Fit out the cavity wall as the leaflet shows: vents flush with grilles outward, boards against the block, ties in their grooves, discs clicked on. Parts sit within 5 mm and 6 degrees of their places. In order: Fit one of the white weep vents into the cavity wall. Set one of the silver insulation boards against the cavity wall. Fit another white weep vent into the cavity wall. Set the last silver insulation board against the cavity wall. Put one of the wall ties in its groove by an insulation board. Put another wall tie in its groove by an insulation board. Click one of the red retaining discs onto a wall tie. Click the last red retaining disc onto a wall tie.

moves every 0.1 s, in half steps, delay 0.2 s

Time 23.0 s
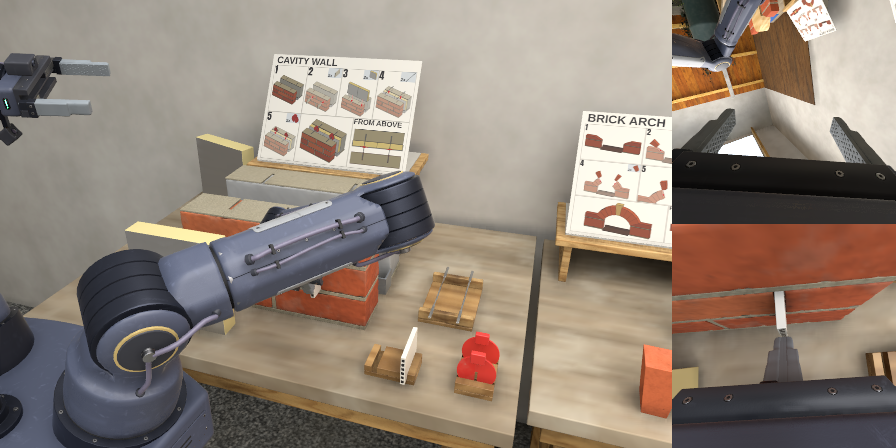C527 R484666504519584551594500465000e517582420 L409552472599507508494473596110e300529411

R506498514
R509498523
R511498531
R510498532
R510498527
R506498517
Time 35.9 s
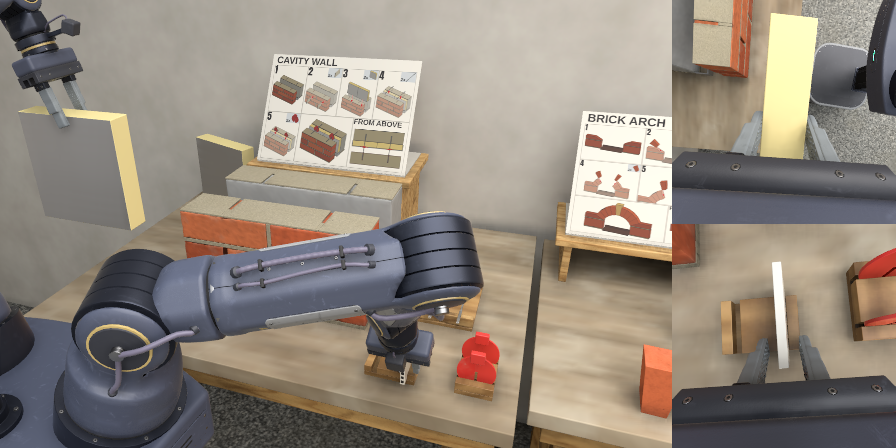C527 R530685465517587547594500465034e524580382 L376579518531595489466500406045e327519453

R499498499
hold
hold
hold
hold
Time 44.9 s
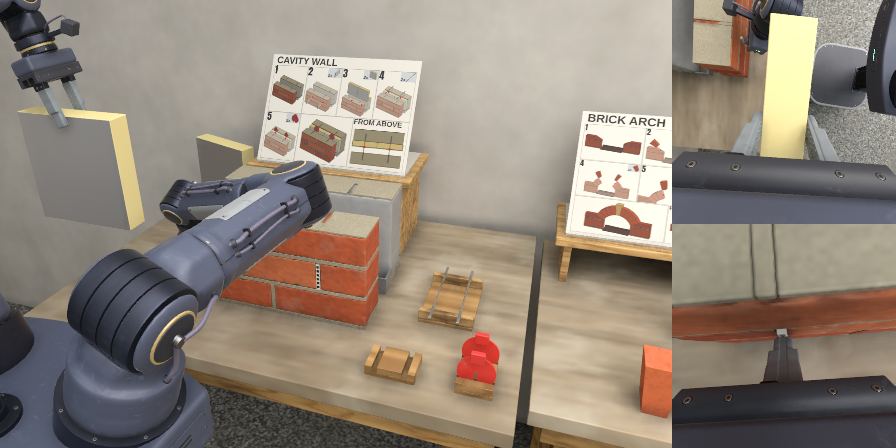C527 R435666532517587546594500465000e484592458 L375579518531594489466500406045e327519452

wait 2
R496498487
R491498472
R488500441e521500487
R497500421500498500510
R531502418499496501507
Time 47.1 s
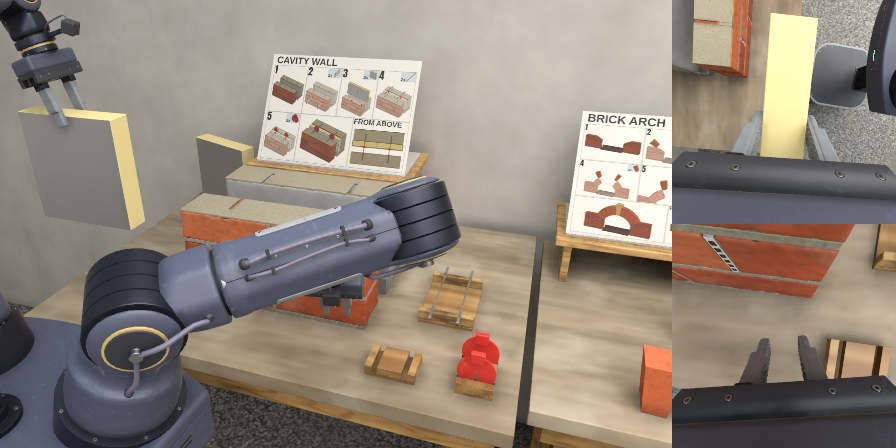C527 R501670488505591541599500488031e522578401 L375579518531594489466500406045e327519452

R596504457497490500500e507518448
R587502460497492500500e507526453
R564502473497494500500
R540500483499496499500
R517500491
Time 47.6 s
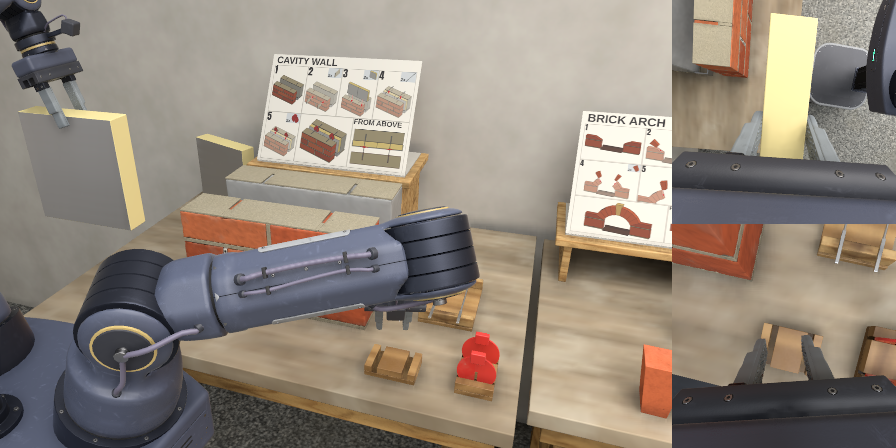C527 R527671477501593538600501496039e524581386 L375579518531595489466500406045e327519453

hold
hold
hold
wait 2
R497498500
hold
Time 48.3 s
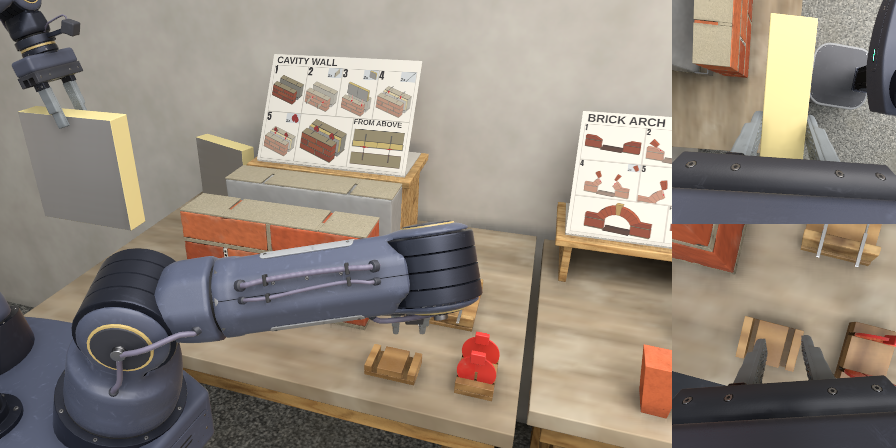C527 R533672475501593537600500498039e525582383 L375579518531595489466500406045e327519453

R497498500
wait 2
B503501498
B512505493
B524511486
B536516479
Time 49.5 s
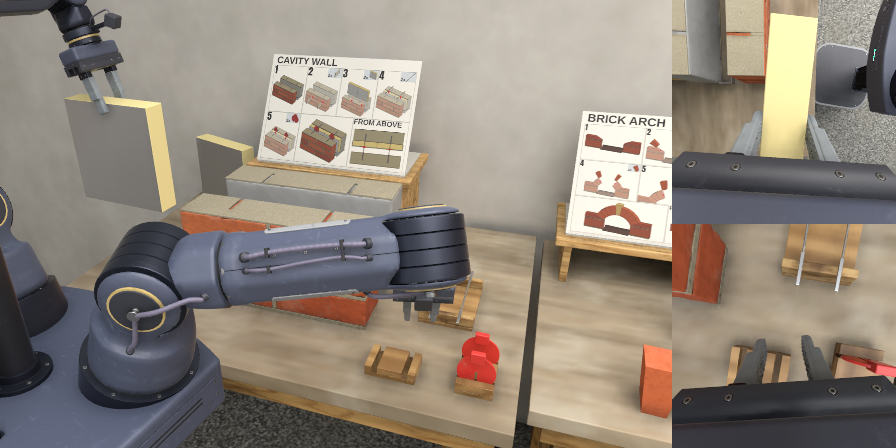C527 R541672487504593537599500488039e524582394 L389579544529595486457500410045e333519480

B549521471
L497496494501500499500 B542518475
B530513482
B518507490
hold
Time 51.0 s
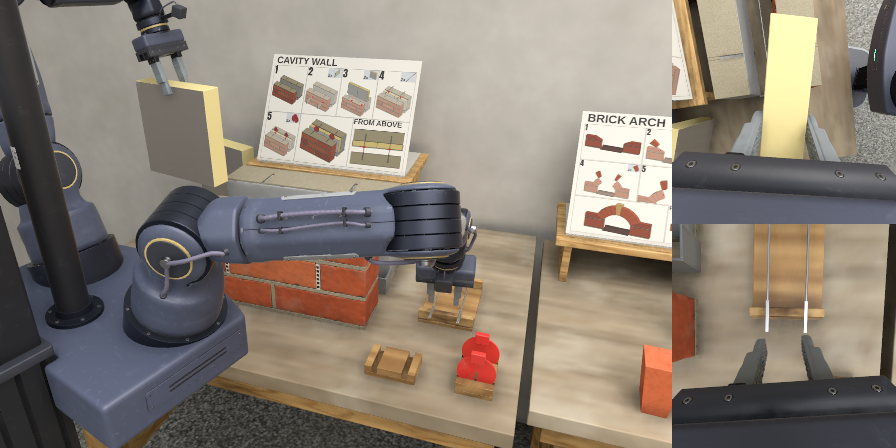C527 R554672500509593536597500475039e526582412 L411579577528594482445500416045e348519523

B509504495
L497498497 B509504494
B509504494
B509504495
B510505494
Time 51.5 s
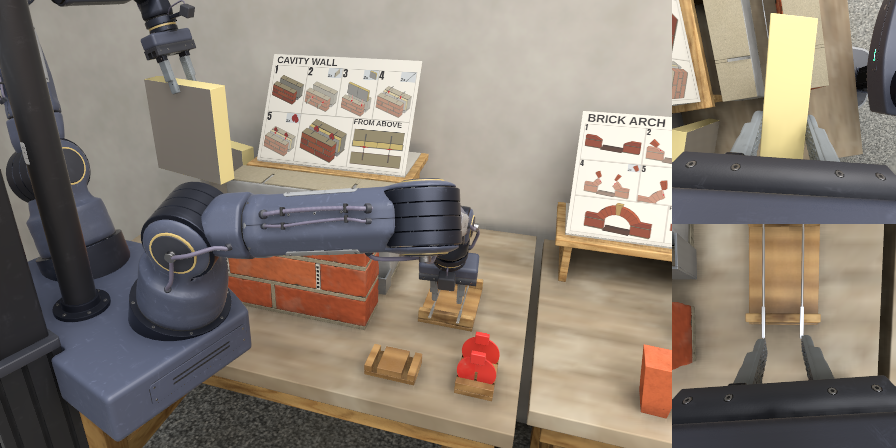C527 R556672502510593536596500473039e526582414 L414579581527594482444500417045e351519529

B510505494
B510505494
B510504494
B511504494
B510504494
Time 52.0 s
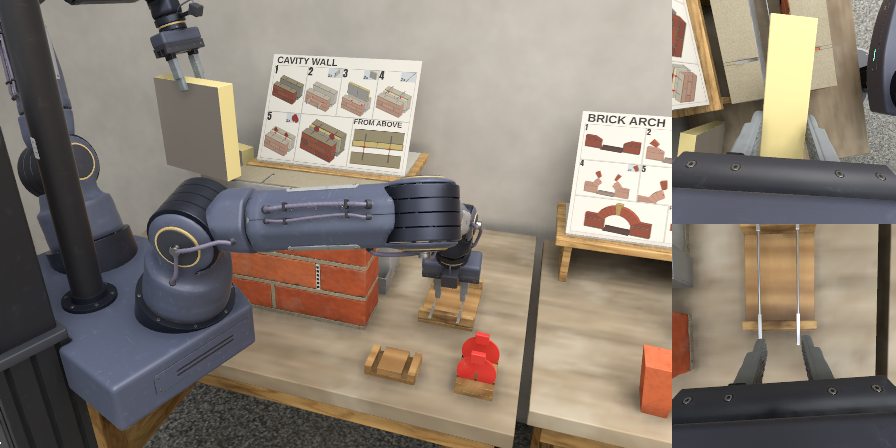C527 R558672504510593536596500471039e527582417 L418579586527594481442500419045e354519535

B510505494
B509504494
B510504494
B509504495
B508504495
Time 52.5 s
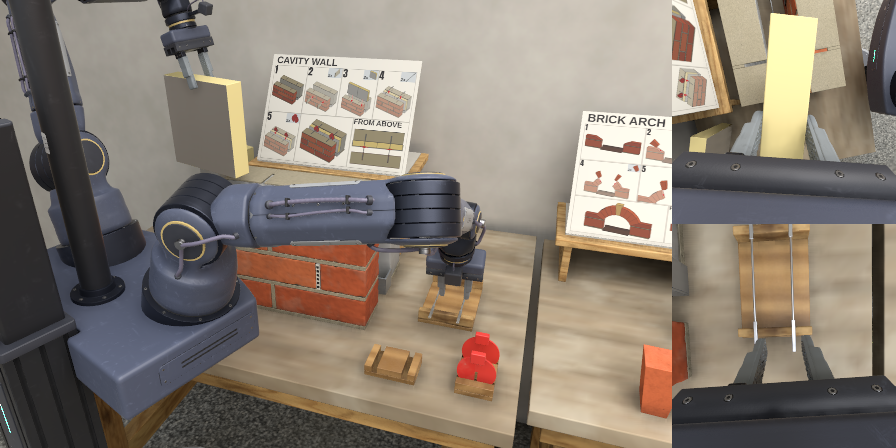C527 R561672506511593536595500469039e527582420 L422579591527594481440500420045e357519541

B507504495
B507503496
B507503496
B506502497
B505502497
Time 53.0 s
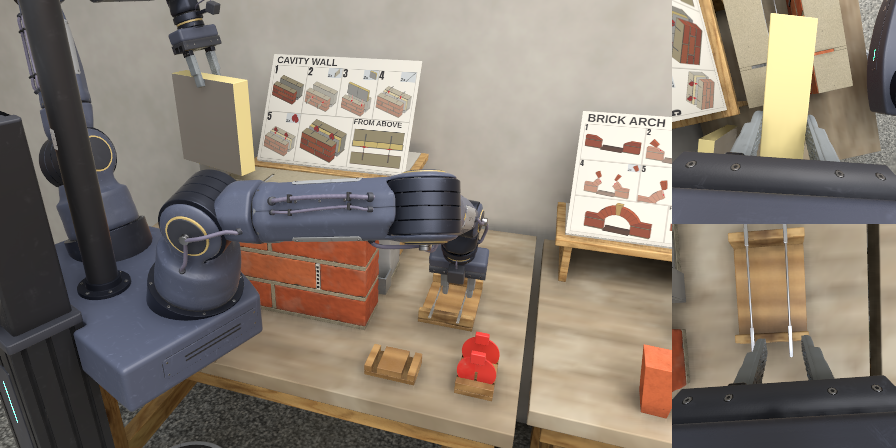C527 R563672507512593535595500468039e528582422 L426579595526594480439500421045e360519547

B504502498
B504502498
B503501498
hold
hold
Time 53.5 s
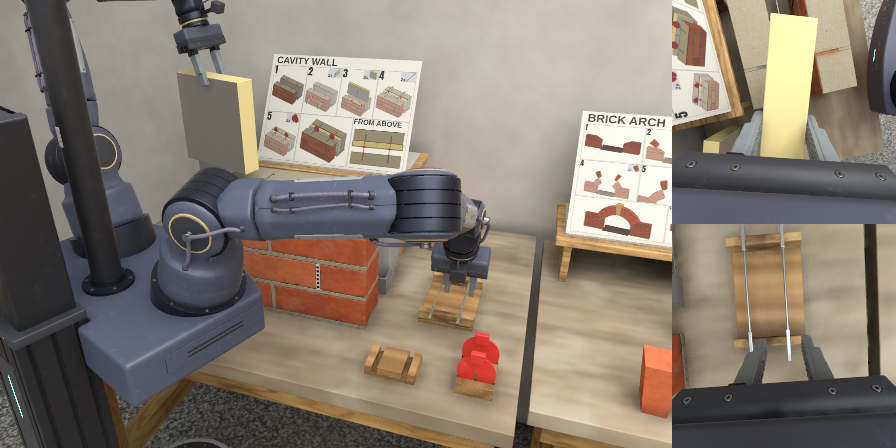C527 R564672508512593535594500467039e528582423 L428579597526594480438500421045e361519550

hold
hold
hold
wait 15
L504498490500496500500
L514500477500492500500
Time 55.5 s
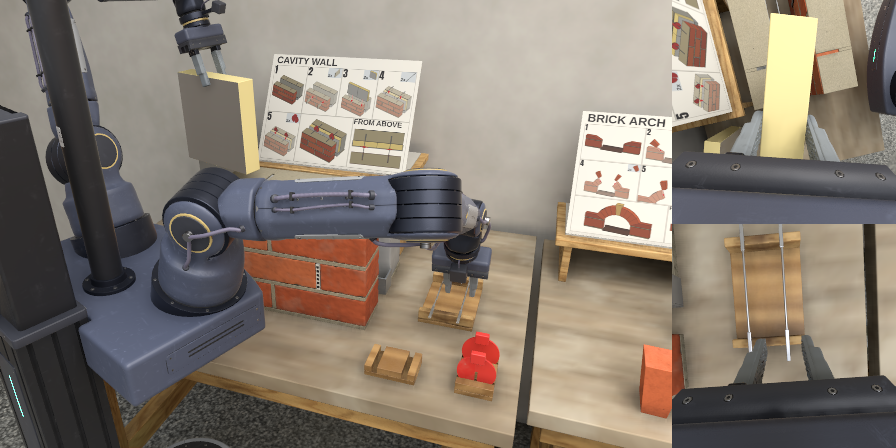C527 R564672508512593535594500467039e528582423 L428579597526594480438500422045e362519550

L529500456500488500500
L544500439500482500500
L555500428501476499500
L560502419501472499500
L567508418500474500500
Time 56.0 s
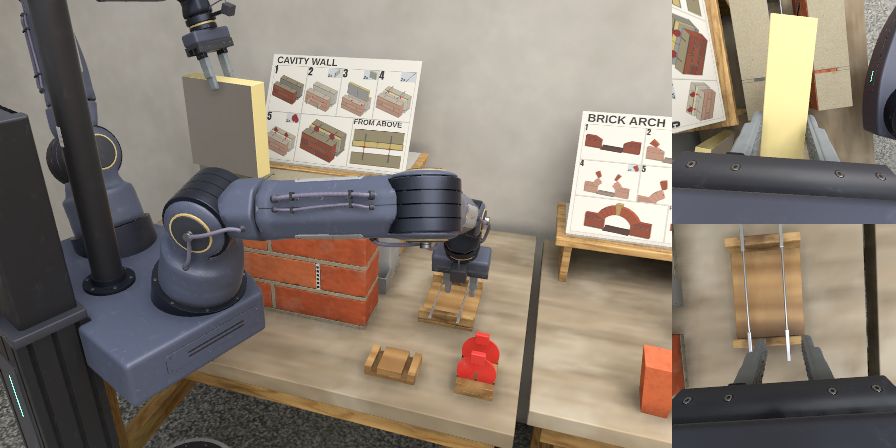C527 R564672508512593535594500467039e528582423 L436579588528595483447500415045e360518547

L570518426500478500500
L573536440499484499500
L573550454500492497500
L576560466
L578564470501500499500
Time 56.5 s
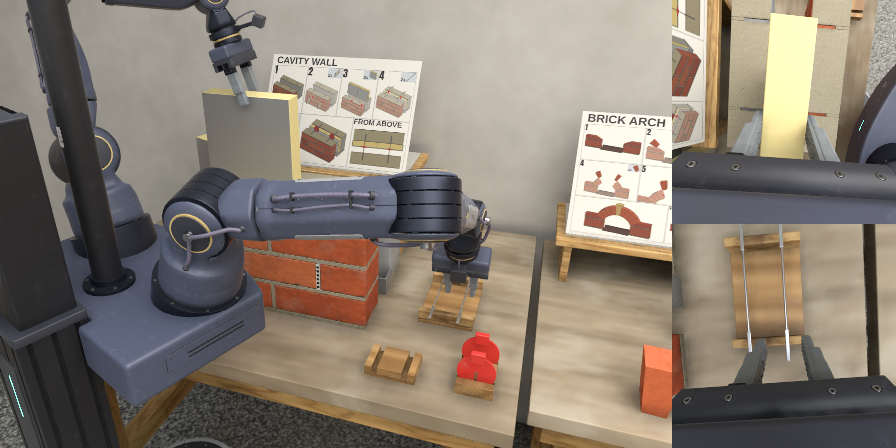C527 R564672508512593535594500467039e528582423 L454585569531595489465501406045e363517547

L575566473
L578568473503500500500
L578568473
L575566473503500497500
L576568474
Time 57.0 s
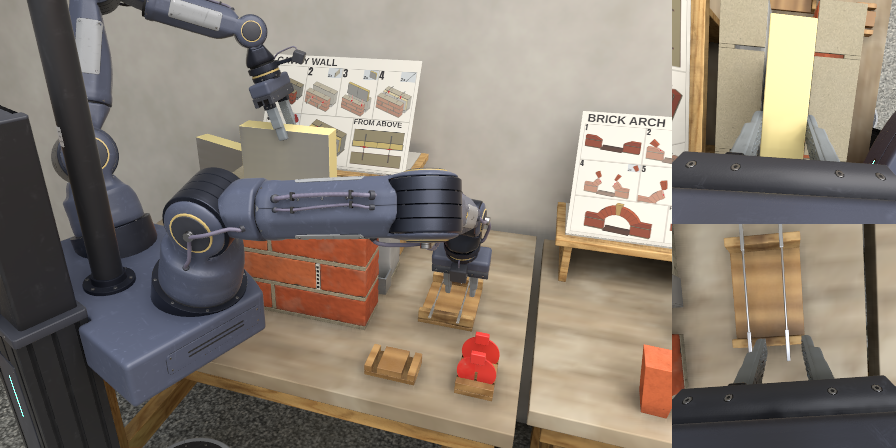C527 R564672508512593535594500467039e528582423 L476602561531595491465502406045e382520556

L575564476
L569560476501500499500
L559552480
L541536487
L525522491501500499500
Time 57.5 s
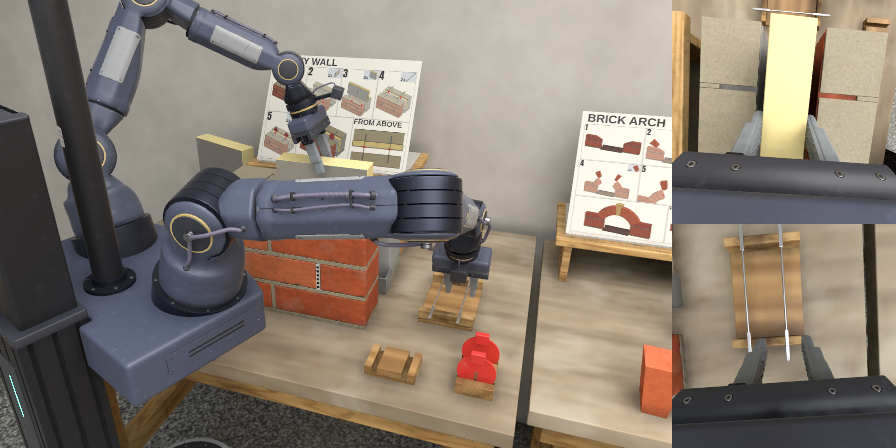C527 R564672508512593535594500467039e528582423 L495620554532594492465504406045e405528559

L508510497
L500502500
hold
hold
hold
L501506507503498500500
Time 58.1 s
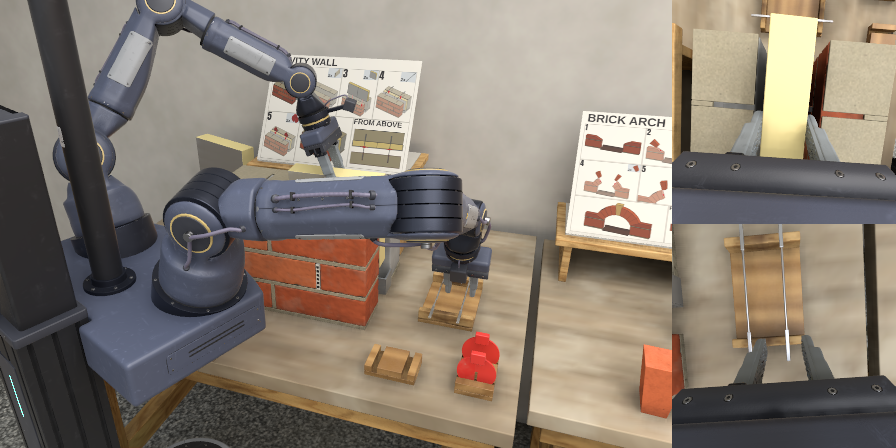C527 R564672508512593535594500467039e528582423 L501624552532594493465505406045e412531559

L506514511504498499500
L506524511506500497500
L503530508
L499532504
L499532504
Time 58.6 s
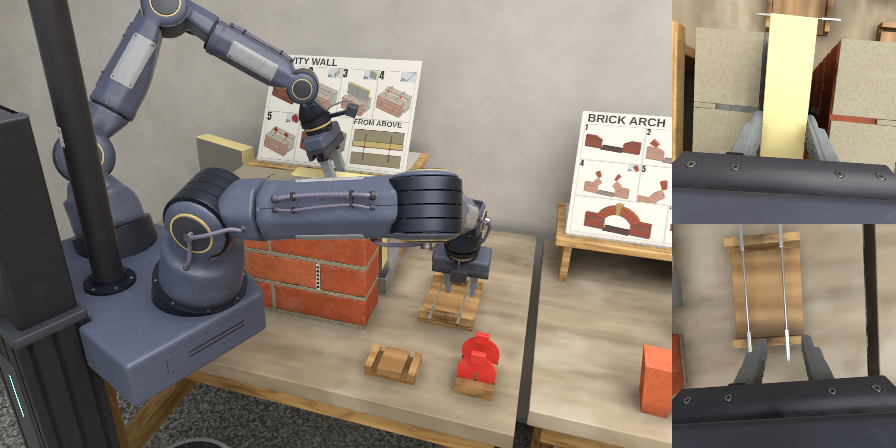C527 R564672508512593535594500467039e528582423 L502628554533594495465507406045e414532559

L500534503
L503534500
L506532500
L506530500
L507526501501500499500
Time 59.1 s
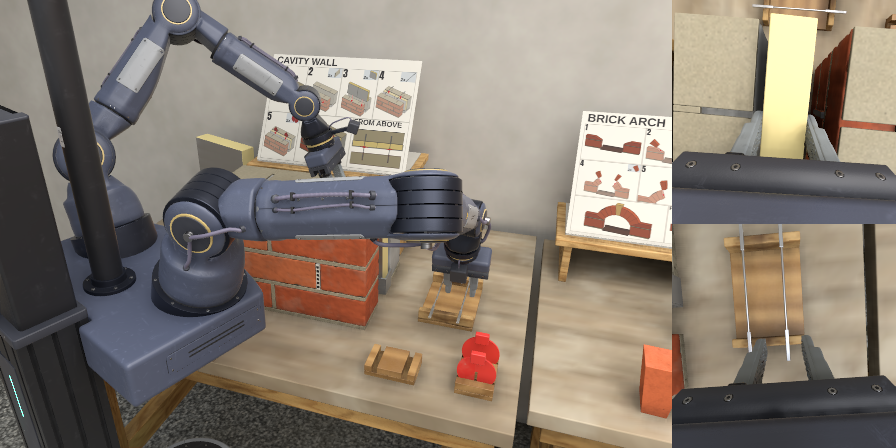C527 R564672508512593535594500467039e528582423 L503637554533594494466507406045e419536560

L506522503500500500500
hold
L499504501
hold
hold
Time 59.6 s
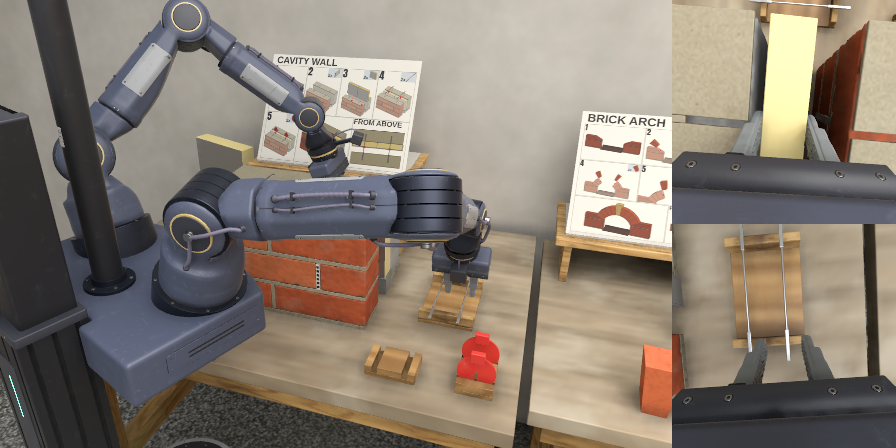C527 R564672508512593535594500467039e528582423 L504643554532595494465506406045e423540561

L499500501501500499510
L499500501501500499505
hold
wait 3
L499498504
L499488504
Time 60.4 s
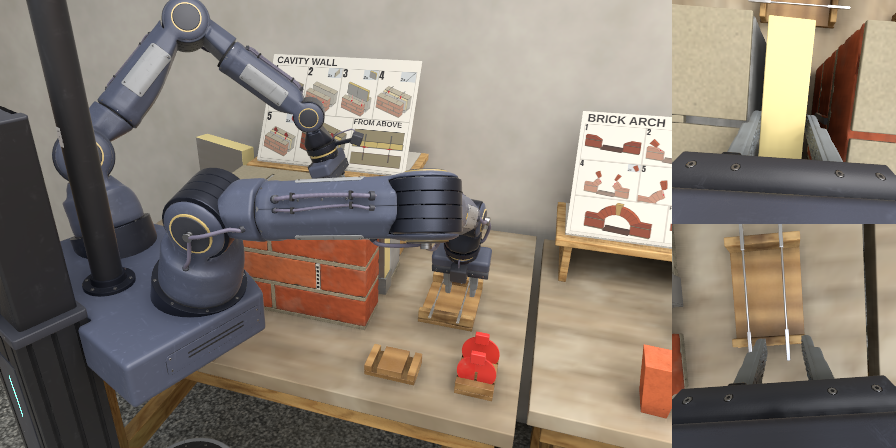C527 R564672508512593535594500467039e528582423 L504643554532595494465506406049e423540561

L500472503
L499450501
L494434503503498497503
L477426511501500499503
L456430521500500500504
L429454540500500500500
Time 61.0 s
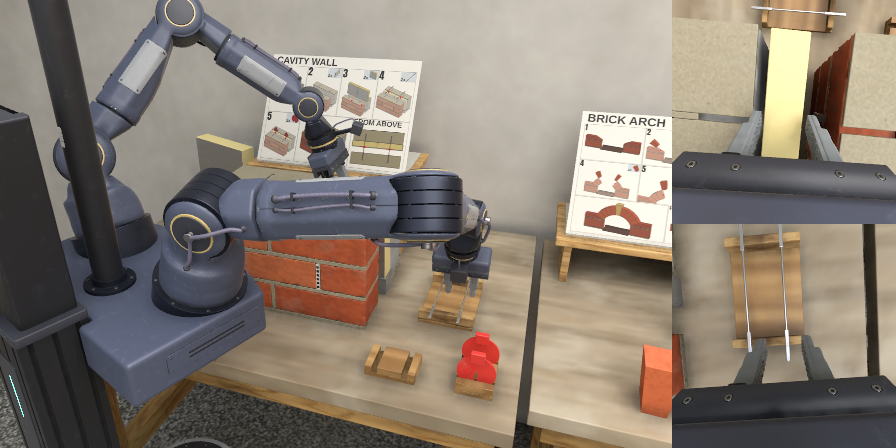C527 R564672508512593535594500467039e528582423 L504635554533594494466506406050e419537560

L411484553500500500506
L401498560
L401500563500500500503
L398500563
L401500560500500500503
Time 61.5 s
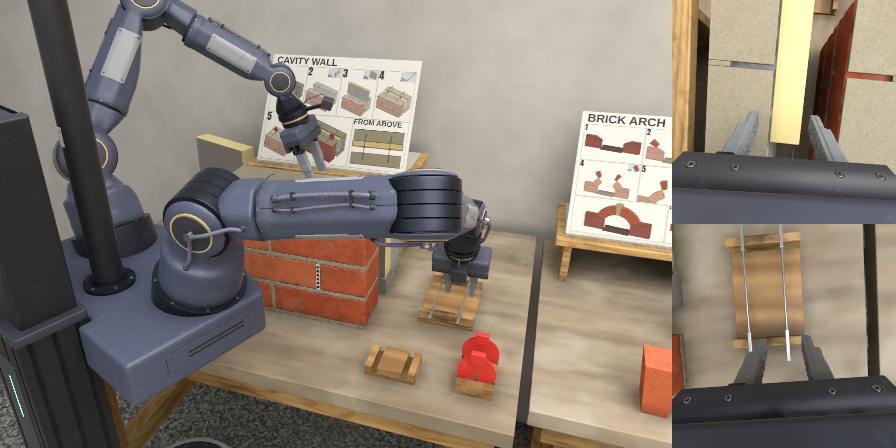C527 R564672508512593535594500467039e528582423 L486626565533594494466506406057e400529564

L403500561
L400500564
L397500564
L398500563500500500505
L401500563
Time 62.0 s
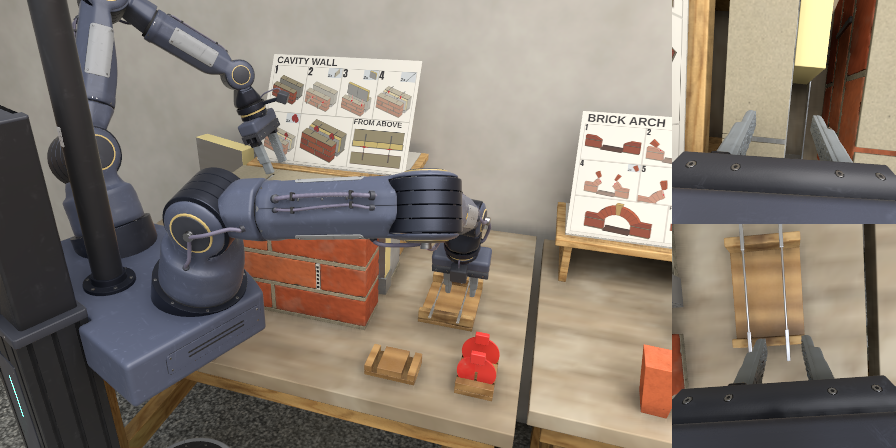C527 R564672508512593535594500467039e528582423 L461626582533594495466507406063e379526566

L400500564500500500503
L401500566
L407500568500502503500
L414500578500506503500
L427502588500508503504
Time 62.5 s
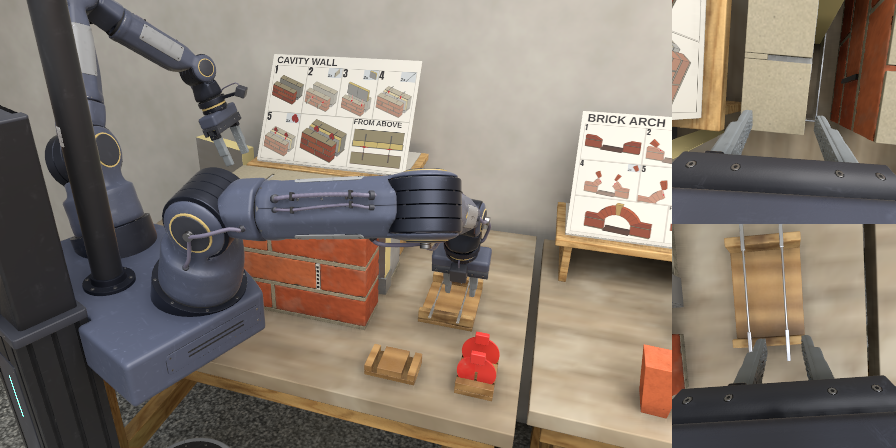C527 R564672508512593535594500467039e528582423 L435626598534594494466507406071e364525564

L445504601500512503500
L465504606500516506500
L486506610501518507500
L503506610501520507500
L516504609500522506500
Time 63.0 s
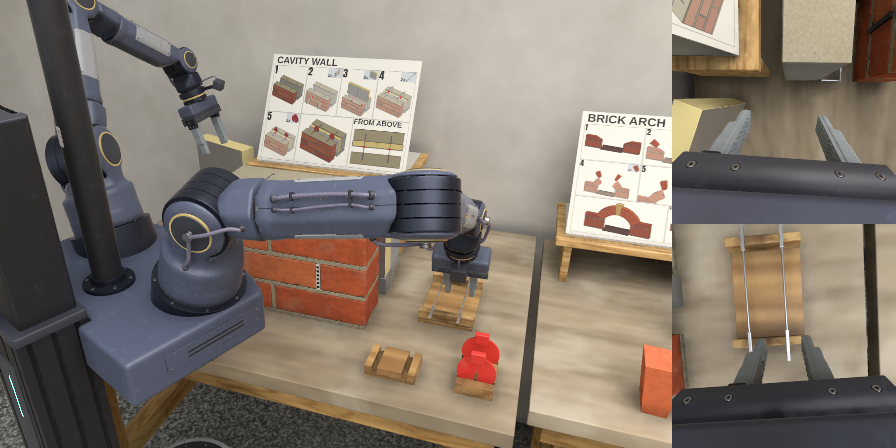C527 R564672508512593535594500467039e528582423 L419627623530595491457505410075e361532573

L519504609501524507500
L520504599501520507500
L517504585500516506500
L514502568501514504500
L510500547503510503500
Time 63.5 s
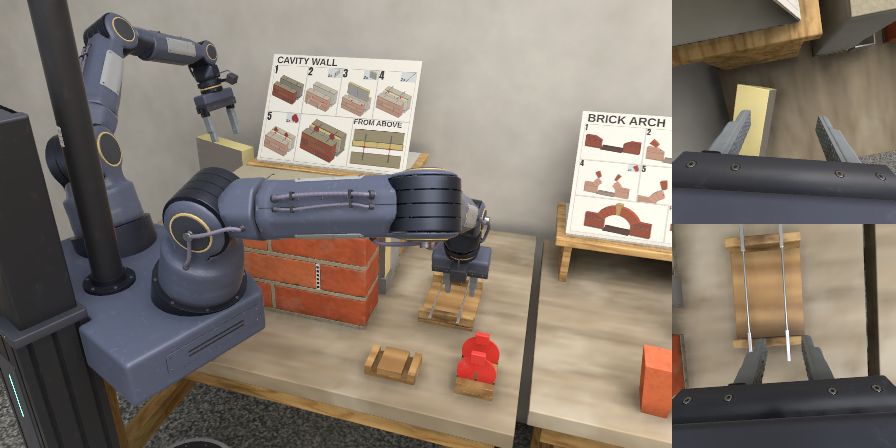C527 R564672508512593535594500467039e528582423 L422628651522597486440501420075e374553592

L506498525
hold
hold
L499498499500500500500
hold
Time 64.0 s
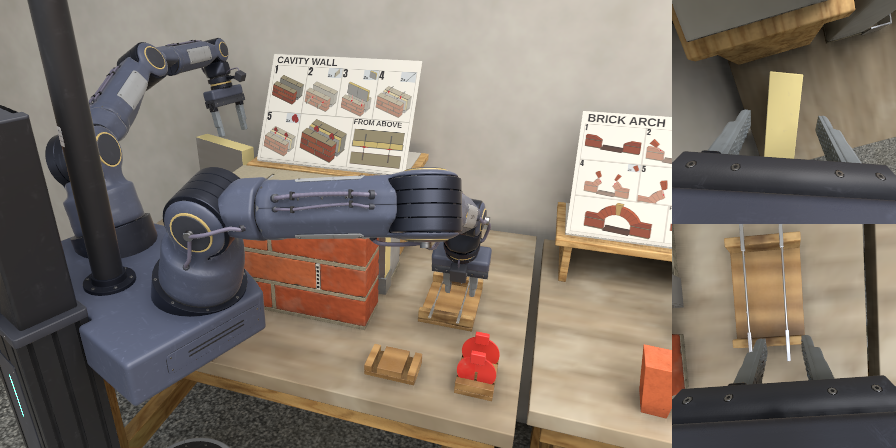C527 R564672508512593535594500467039e528582423 L424629662518597484434500425075e385568598

L500500497500500500497
L500508497500500500497
L497518497500500500494
L499536496500502500500
L500546494
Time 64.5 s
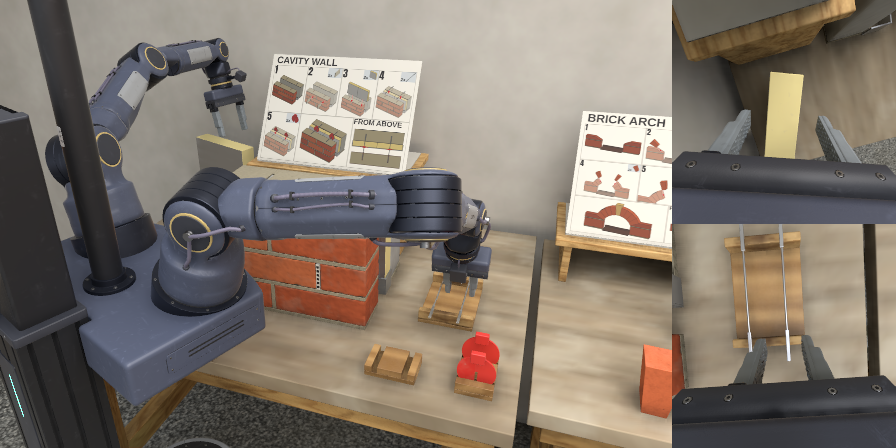C527 R564672508512593535594500467039e528582423 L425630662518597484434500425072e385569598

L501550496
L503544497
L503534497
L501520496
L499510499
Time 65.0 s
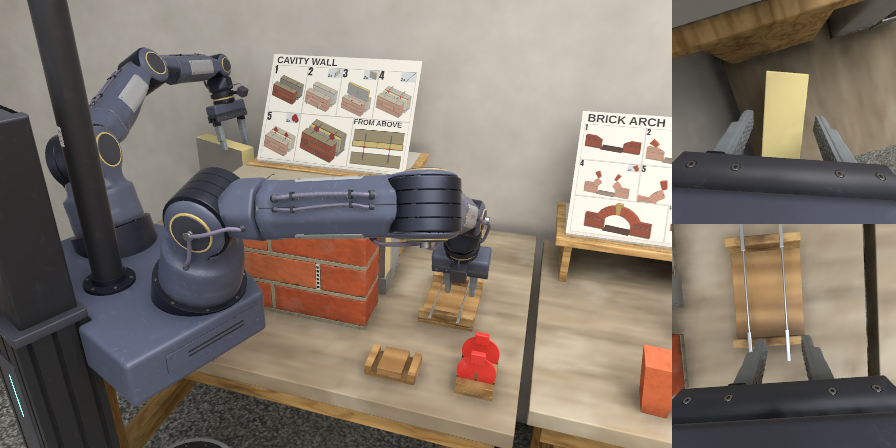C527 R564672508512593535594500467039e528582423 L425641662518597484434500425069e385572599

L499502499
hold
L499498499500500500469
hold
hold
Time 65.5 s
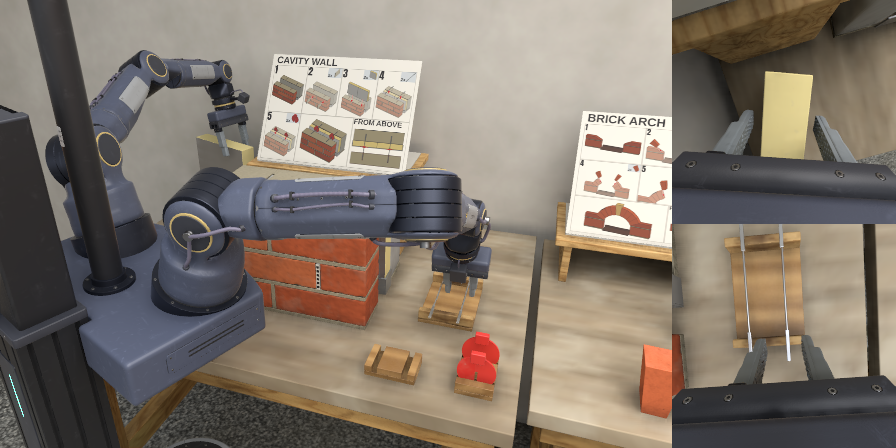C527 R564672508512593535594500467039e528582423 L425644661518597484434500425069e385573600

hold
hold
hold
hold
hold
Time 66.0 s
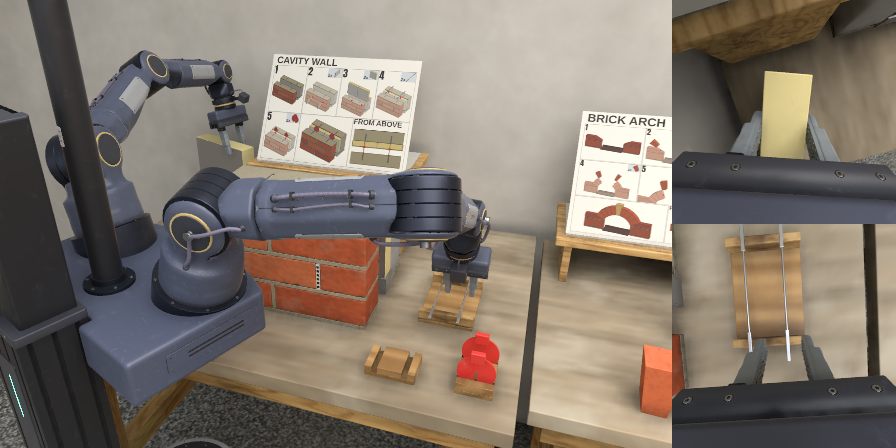C527 R564672508512593535594500467039e528582423 L425644661518597484434500425046e385573600

L500498497500500500492
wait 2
L497498497
hold
L497494497
L499484499
L497468494
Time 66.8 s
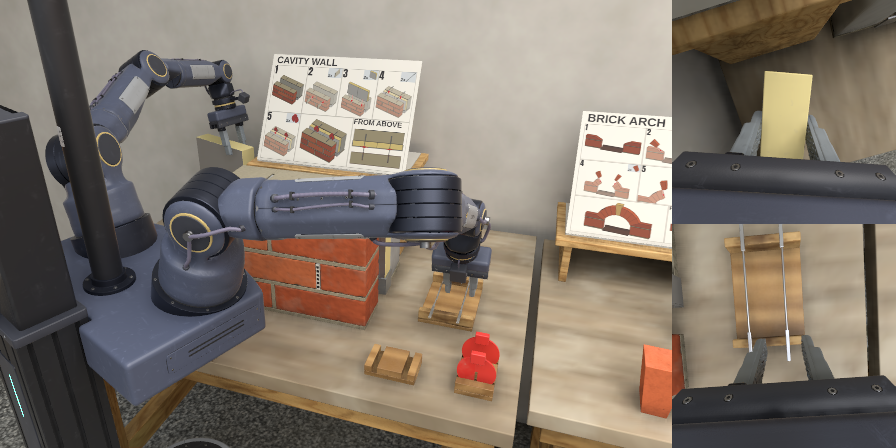C527 R564672508512593535594500467039e528582423 L426644661518597484434500425046e385573600

L490450479501496499500
L483438458501494499500
L471450432500490500500
L466472412499488501500
L460484401499486501500
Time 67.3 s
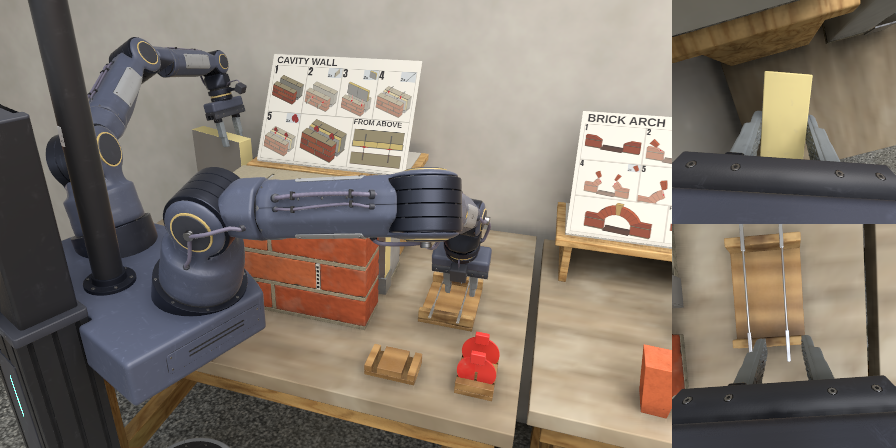C527 R564672508512593535594500467039e528582423 L424635657519597485435501424046e380562596

L458484397500486500500
L457484393500484500500
L457484393499484501500
L458484394499486501500
L458484397497486500500
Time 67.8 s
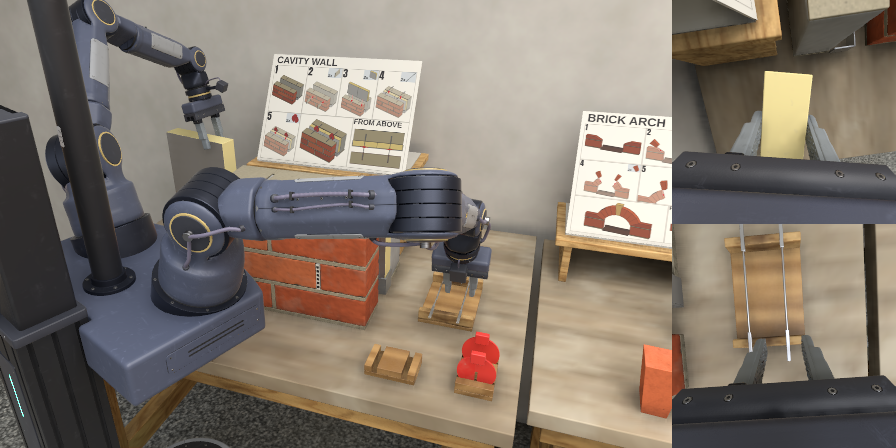C527 R564672508512593535594500467039e528582423 L414630632521597488446501416046e364538580

L457484393497486500500
L460484393499486501500
L478484394500486500500
L504486397500488500500
L542490409500492500500
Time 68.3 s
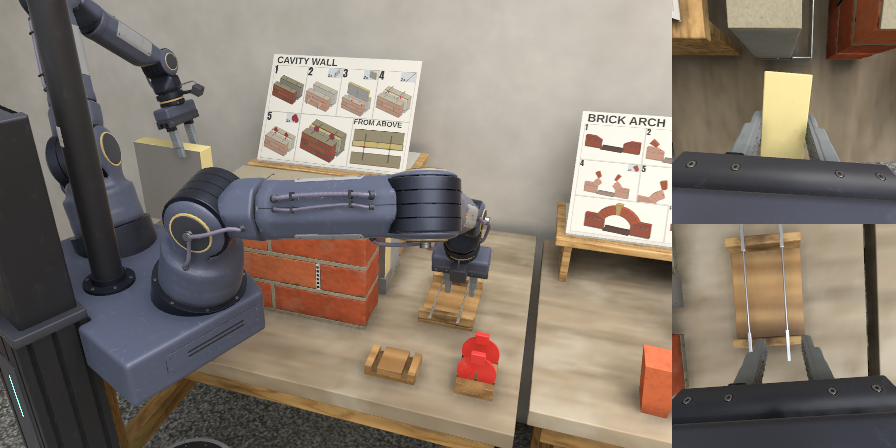C527 R564672508512593535594500467039e528582423 L404626605522597490458500409046e356523557

L576494432500496500500
L596498451501498499500
L603500458
L604500460503500497500
L604500460
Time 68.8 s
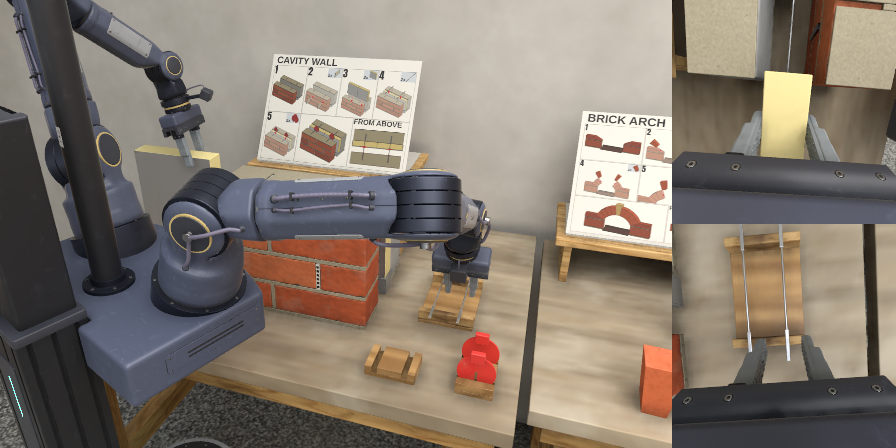C527 R564672508512593535594500467039e528582423 L417624584523597493465501406046e357519548

L599500463504500499500
L589500467
L565498474
L538498484
L516498493
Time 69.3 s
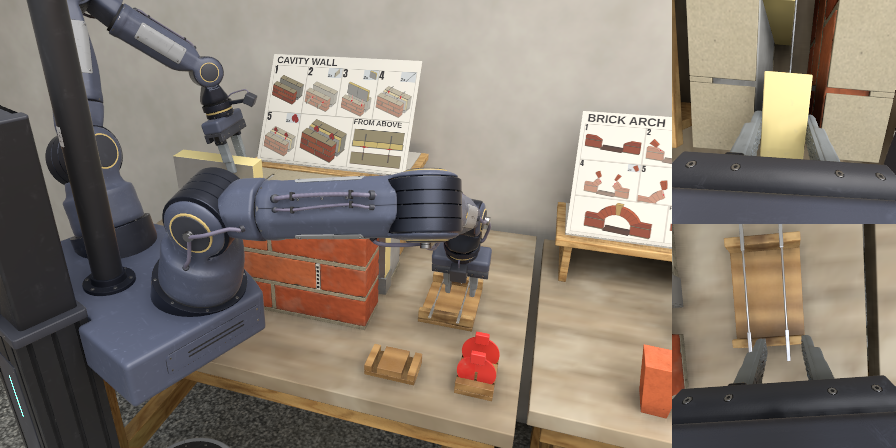C527 R564672508512593535594500467039e528582423 L443625574523597495465504407046e368522559

hold
hold
hold
L510500496
L523500491501500499500
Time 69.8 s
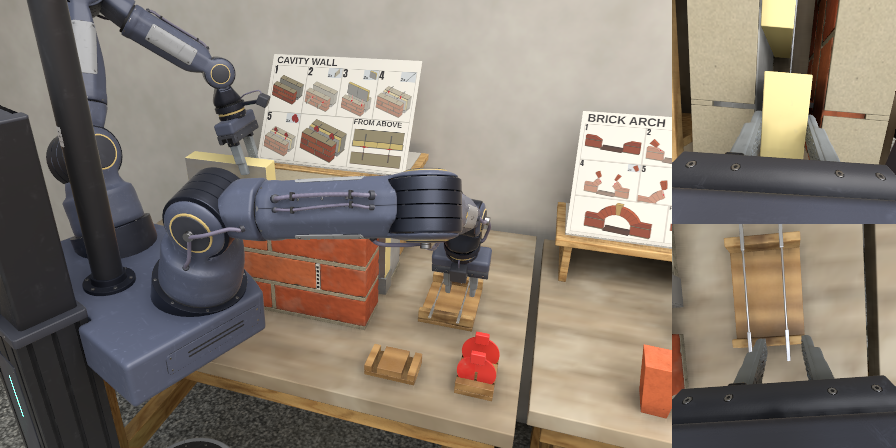C527 R564672508512593535594500467039e528582423 L449625572524597495465504407046e372523561

L542502486e533512521
L556504483501500499500
L556508486504500499500
L545514491
L530522496504500499500
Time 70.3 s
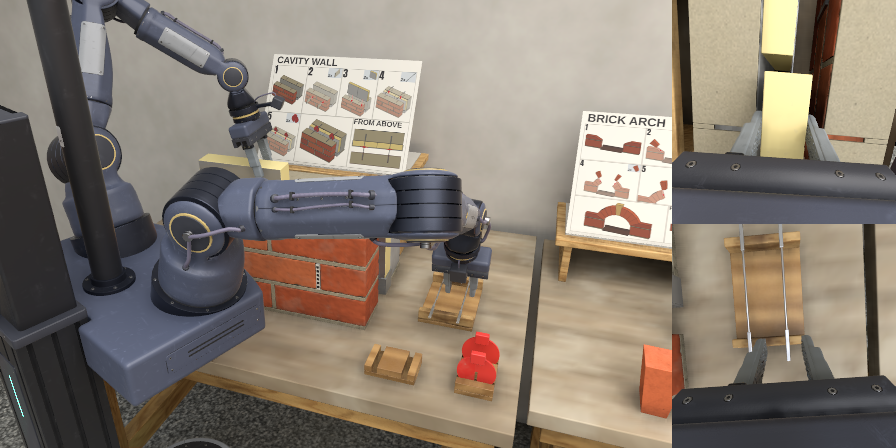C527 R564672508512593535594500467039e528582423 L459626569524597496465505407046e378525565

L514526500503500497500
L504530501
L500532503
L497534503
L497532503
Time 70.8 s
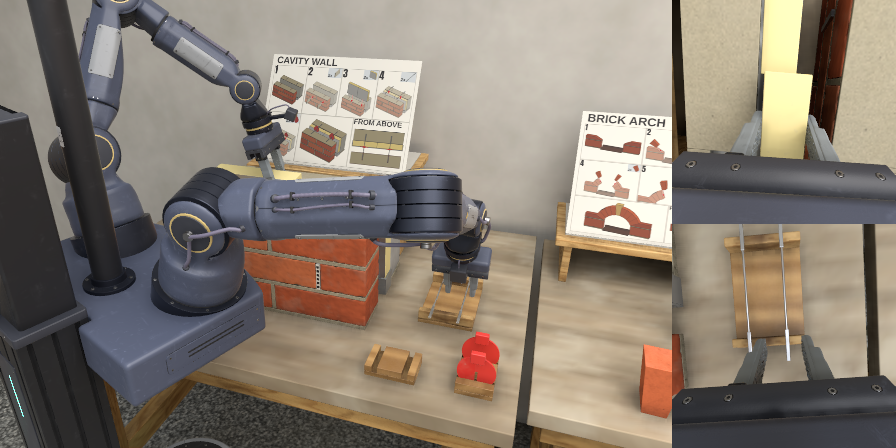C527 R564672508512593535594500467039e528582423 L465633568525597497465507407046e387528568

L497532503503500500500
L496532504501500501500
L496528504500500500500
L497520506
L497512503
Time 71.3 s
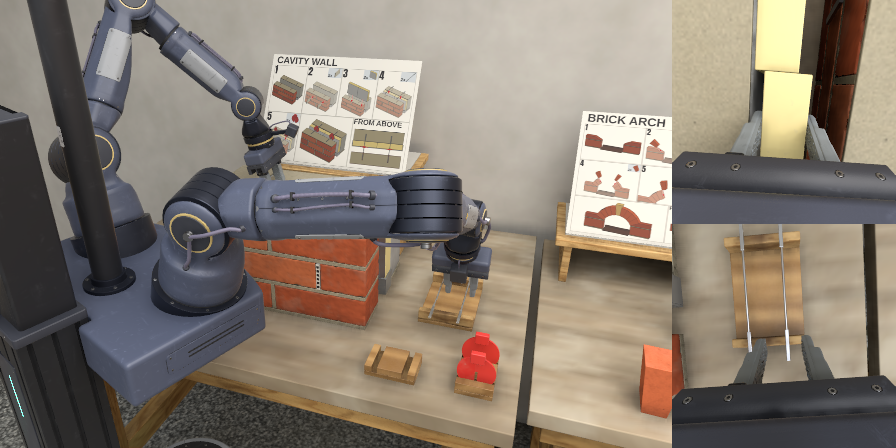C527 R564672508512593535594500467039e528582423 L465642569525597497465506407046e392531571

hold
hold
L497502503500500500510
L497502503500500500504
hold
hold
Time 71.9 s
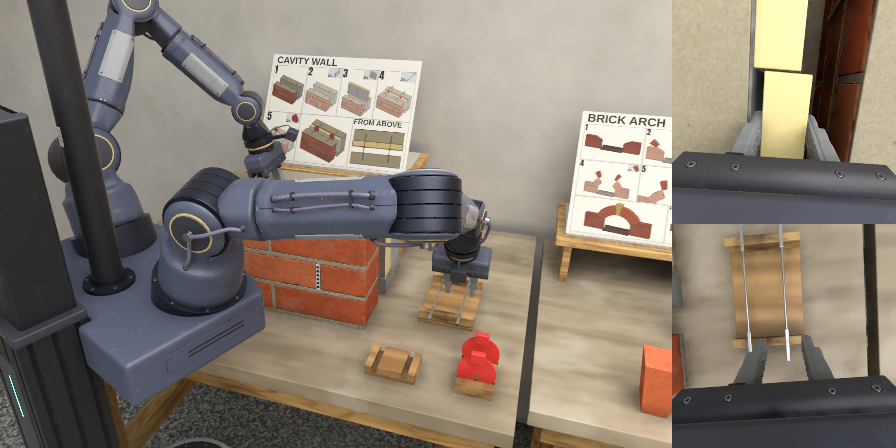C527 R564672508512593535594500467039e528582423 L465644569525597496464505407046e393533572

L500500508
L499490504
L499476501
L499454501
L496436501503500497504
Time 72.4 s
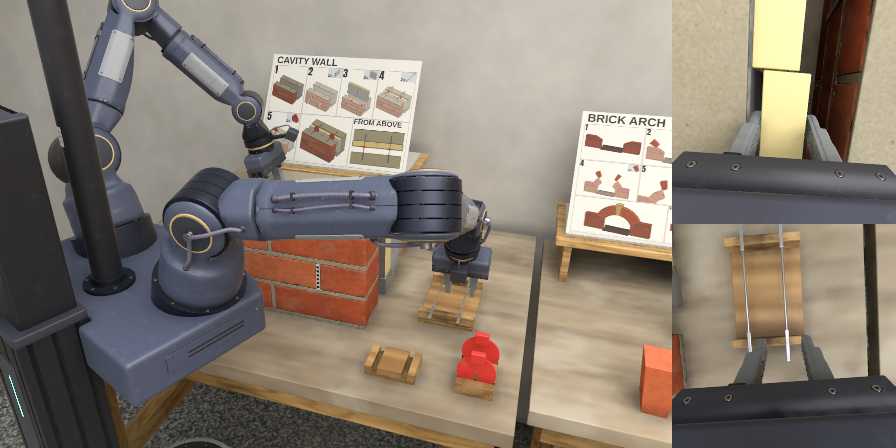C527 R564672508512593535594500467039e528582423 L465643569524597496464505407049e393533572

L483422503
L466416503500500497511
L439430507496500493500
L412448515493500490508
L397456519493500490500
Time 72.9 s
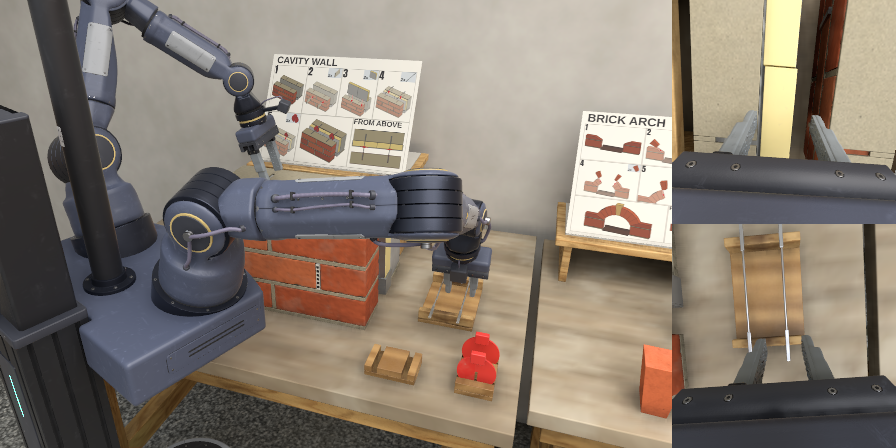C527 R564672508512593535594500467039e528582423 L460626569527596496465506407061e382526566

L398458517493500490507
L397460519493500490500
L397460519493502490508
L398458520491502489500
L397456519493500487508
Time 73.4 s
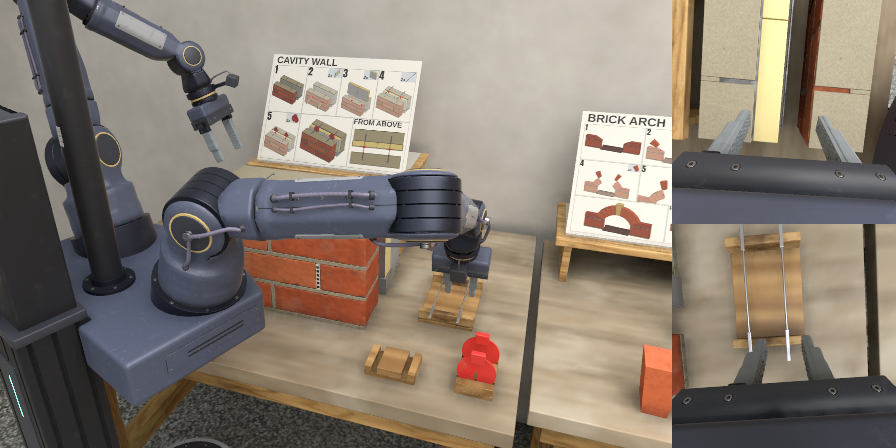C527 R564672508512593535594500467039e528582423 L435614574535593491465504406082e358519549

L400458519494500489500
L400460519493502490506
L407462517493502490500
L415466517494500492500
L436474513494500494500
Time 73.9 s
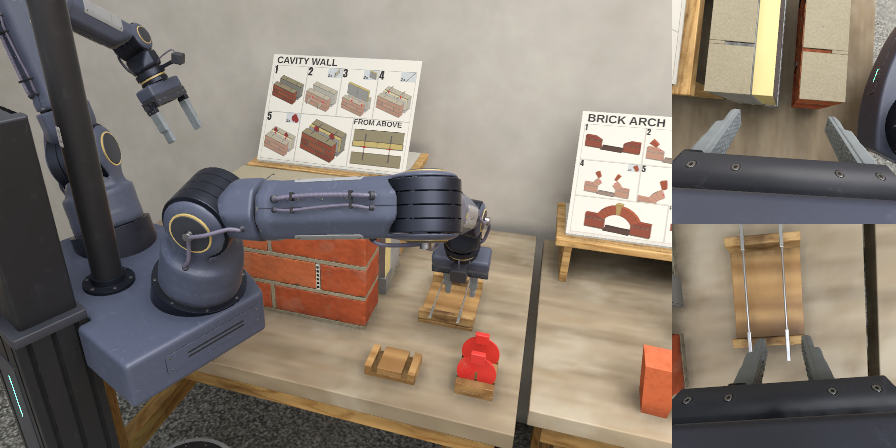C527 R564672508512593535594500467039e528582423 L409603579545588485465502406098e353514527

L459486507
L480494503
L492498500500500500503
hold
hold
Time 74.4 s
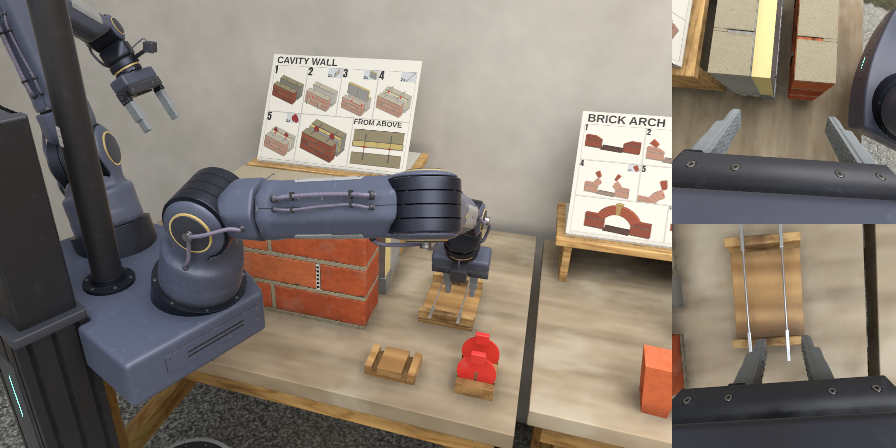C527 R564672508512593535594500467039e528582423 L397599582548586482465501406098e354514523

hold
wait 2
R503504508
R509514523500500500496
R519528547500502500500
R524538561500502500495
